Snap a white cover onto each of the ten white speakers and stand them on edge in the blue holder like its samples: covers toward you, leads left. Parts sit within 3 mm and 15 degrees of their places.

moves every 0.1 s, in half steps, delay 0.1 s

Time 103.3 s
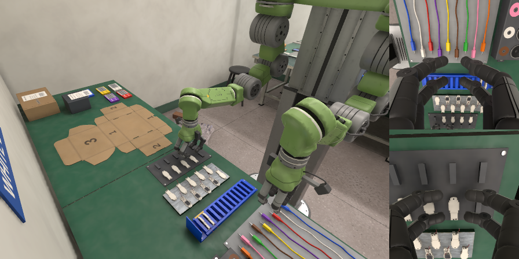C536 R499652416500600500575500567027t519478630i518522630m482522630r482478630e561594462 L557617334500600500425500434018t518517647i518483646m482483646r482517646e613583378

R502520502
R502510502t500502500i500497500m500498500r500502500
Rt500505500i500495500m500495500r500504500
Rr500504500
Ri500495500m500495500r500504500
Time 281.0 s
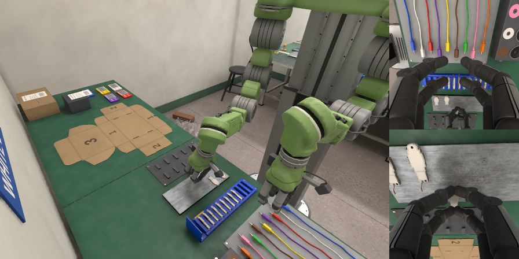C536 R505648383482596520425500434000t519495646i518507646m482506647r482494647e554606436 L557617334500600500426500433018t518517647i518483647m482483646r482517646e614581379

R478496529t500486501i500514501m500514501r500486501
R476502533m500511501r500489501
R476504531
R481504524
R486502518
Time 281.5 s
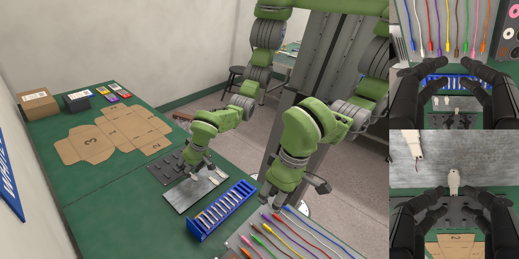C536 R499647390483596520425500434023t519480647i518520647m482520647r482480647e552607439 L557617334500600500426500433018t518517647i518483647m482483646r482517646e614581379

R493502511
hold
R502498502
hold
R502500502
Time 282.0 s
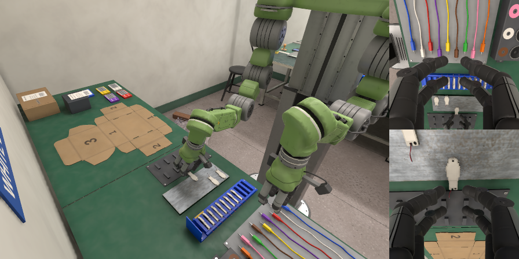C536 R497648392483596520425501434024t519480647i518520647m482520647r482480647e552608440 L557617334500600500426500433018t518517647i518483647m482483646r482517646e614581379

R502508502500502502500
R500514502
R502514502500502502500
R501512504
R501508504500502500500
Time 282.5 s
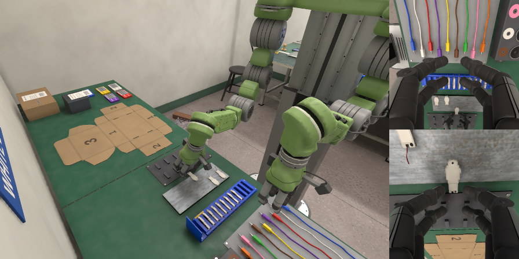C536 R497651393482596521424500435024t519480647i518520647m482520647r482480647e552609441 L557617334500600500426500433018t518517647i518483647m482483646r482517646e614581379

Rt500504500i500497500m500497500r500503500
Rt500506500i500494500m500495500r500505500
Rt500506500m500495500r500505500
Rt500505500i500494500m500495500r500505500
Rt500503499i500497499m500497499r500503499
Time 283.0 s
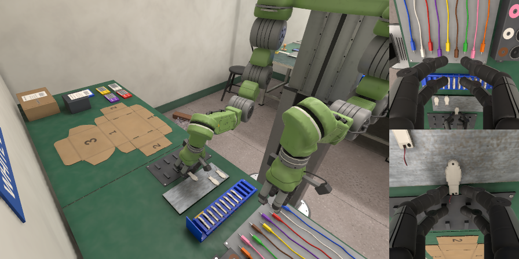C536 R497652393482596521424500435015t519485647i518516647m482517647r482483647e552610441 L557617334500600500426500433018t518517647i518483647m482483646r482517646e614581379

Rt500506497i500491496m500492497r500508497
Rt500510495i500485493m500487494r500513494
R502500500t500511495i500484493m500486494r500514494
Rt500512496i500484494
hold
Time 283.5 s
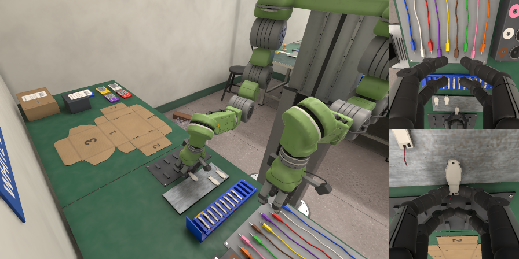C536 R497652393482596521424500435010t519487646i518514646m482506643r482494643e552610441 L557617334500600500426500433018t518517647i518483647m482483646r482517646e614581379

R500498502
Rt500511495i500483493
Rt500510496i500484494m500494498r500506498
R502492502t500509496i500486494m500495498r500505498
R504482501500496500500
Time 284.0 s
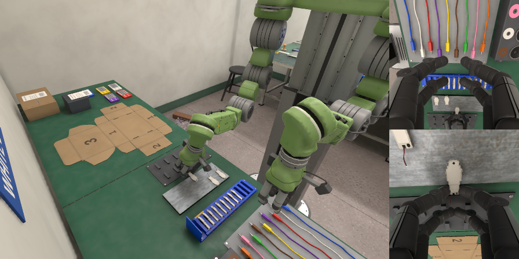C536 R497652393482596521424500435010t519488647i518514646m482506643r482494643e552610441 L557617334500600500426500433018t518517647i518483647m482483646r482517646e614581379

R509468493502480498500t500508496i500487495m500496498r500504498
R516460484505458495500i500488496m500497499r500503499
R526460473507432491500
R530466468509414489500t500509496i500486494m500495498r500505498
R533474464511406489500t500510496i500484493m500493497r500507497
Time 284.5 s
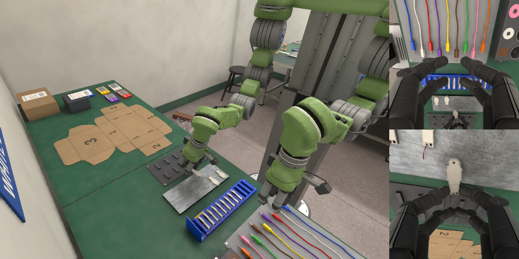C536 R500644389480596518446504416010t519488646i518514647m482506643r482494643e553606440 L557617334500600500426500433018t518517647i518483647m482483646r482517646e614581379

R533478464511406493500
R533482464506406501500e525496511
R535486466501404506500
R535488466501404510500
R534488468500406514500
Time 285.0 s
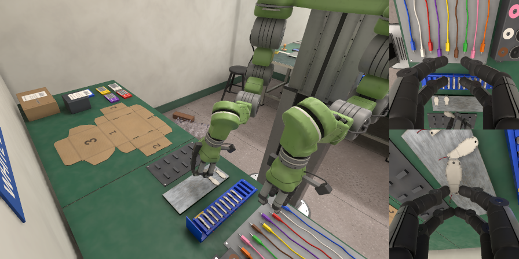C536 R508639379471596504529513405010t519488646i518514646m482506643r482494643e559604442 L557617333500600500426500433018t518517647i518483647m482483646r482517646e614581379

R533490466499408524500
R533492466498412534500t500509496i500486494m500495497r500505497
R534494468497416542500
R534494468496418548500
R534494468495420552500t500510495i500484493m500493497r500507497
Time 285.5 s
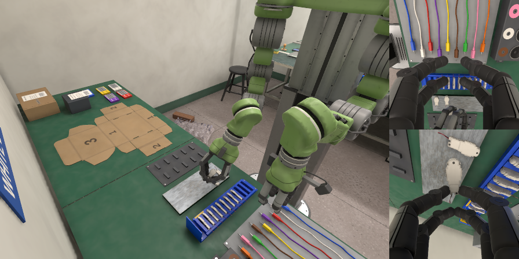C536 R517636369457586474585529456010t519488646i518514646m482506643r482494643e568611453 L557617334500600500426500433018t518517647i518483647m482483646r482517646e614581378

R532496468494426558500
R532498468495436568500
R533500466494446578500t500511495 L497498506
R533500466491452584500t500511496 L481492524500500498500
R530502468489454581500 L458484547
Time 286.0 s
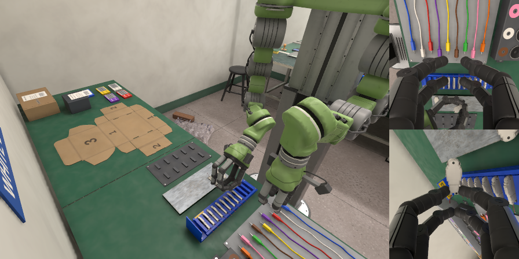C536 R525635359443555440566575507010t519487646i518514646m482506643r482494643e575618471 L556617334500600500426500433018t518517647i518483647m482483646r482517646e614581379

R525502475491460567500 L433474564499500494500
R519502480494470550500 L418470574499500490500
R509502489497484526500 L409470577500502486500
L406476572500502484500
L402488568499502480500
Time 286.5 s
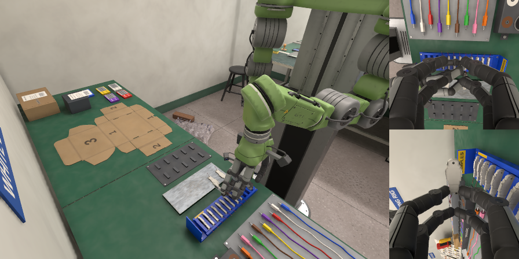C536 R531634352444521419516598514010t519488646i518514646m482506643r482494643e576621479 L539611350508600500425506434018t518517647i518483647m482483646r482517646e601572381

L403508562499502478500
L417542552499502480500
R502500502500498502500e500502500 L437574536498500484500e418524508
L465580518499500492500e453536504
R502498500 L489564505
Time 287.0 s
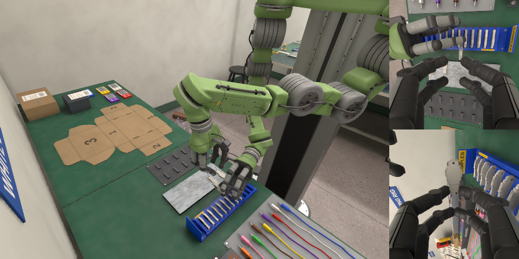C536 R531634352445520419515598514010t519487646i518514646m482506643r482494643e576621479 L516618364528596499427521435018t518517647i518483647m482483646r482517646e574564383

L500536500
hold
hold
hold
hold
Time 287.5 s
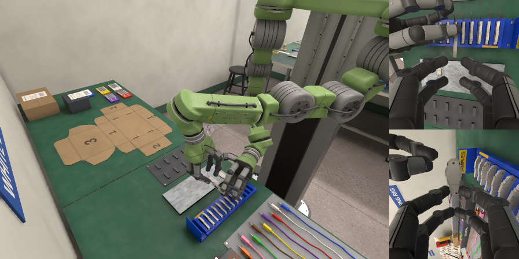C536 R531634352445520419515598514010t519488646i518514646m482506643r482494643e576622479 L514627365528596499427521435018t518517647i518483647m482483646r482517646e572570383

hold
L504500499
R504498499 L506500499
hold
hold
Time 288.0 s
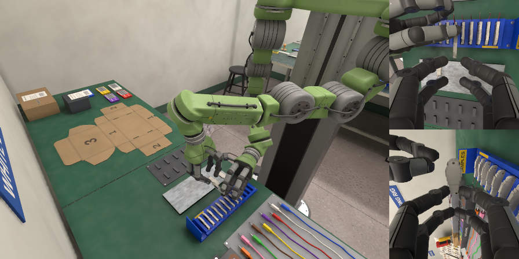C536 R531634352445520419515598514010t519488646i518514646m482506643r482494643e576622479 L515627364528596499427521435018t518517647i518483647m482483646r482517646e572570383

R502500500
hold
L504506501
L510520499
L512528498
L510524497500502500500
L508516499
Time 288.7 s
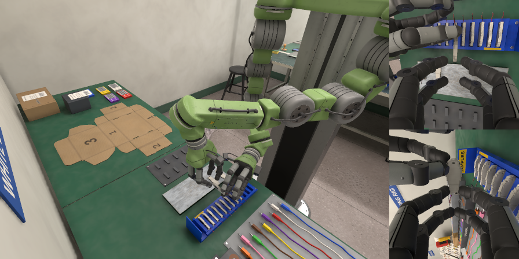C536 R531634352445520419515598514010t519488646i518514646m482506643r482494643e576622479 L516631364528596499427521435018t518517647i518483647m482483646r482517646e573573383

L506510501
Lt500495500i500505500m500504500r500496500
hold
L502498500t500495500i500505500m500504500r500496500
Lt500495500i500505500m500504500r500496500
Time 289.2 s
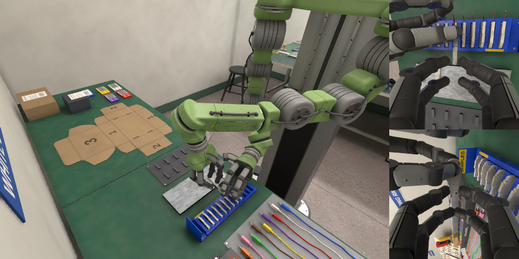C536 R531634352445520419515598514010t519488646i518514646m482506643r482494643e576622479 L516634364528596499427521435010t518513647i518487647m482486646r482514646e574575383

Lt500495500i500505500m500504500r500496500
Lt500495500i500505500m500504500r500496500
Lt500500499i500501500m500504500r500495500
Lt500500499i500500499m500504500r500496500
Li500500499m500504500r500495500
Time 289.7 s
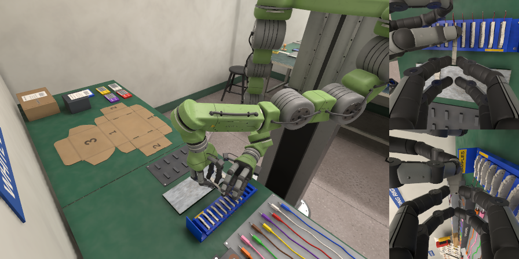C536 R531634352445520419515598514010t519488646i518514646m482506643r482494643e576622479 L516633364528596499427521435004t518509647i518489647m482492646r482508646e574575383

Lt500497499i500504498m500501499r500498499
Rt500506498i500492498m500496499r500504499 Lt500494498i500510497m500506497r500494497
Rt500501500i500499500m500499500r500501500 Lt500490496i500516494m500512494r500488494
Rt500499500i500501500m500501500r500499500 Lt500488494i500518492m500515492r500486492
Rt500498500i500501500m500502500r500498500 Lm500514493
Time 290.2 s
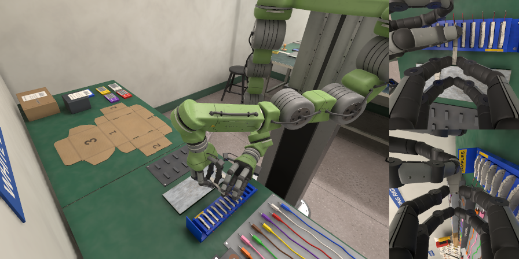C536 R531634352445520419515598514012t519487647i518515647m482507644r482493644e576622479 L516634364528596499427521435001t518509646i518491647m482494646r482506646e574575383

Rt500498499i500502499m500502499r500498499 Lr500486493
Rt500497500i500502500m500503500r500497500
Rt500497500i500503500m500503500r500497500
Rt500497500i500502500m500506501r500495501
Rm500507502r500493502
Rm500507503r500493503
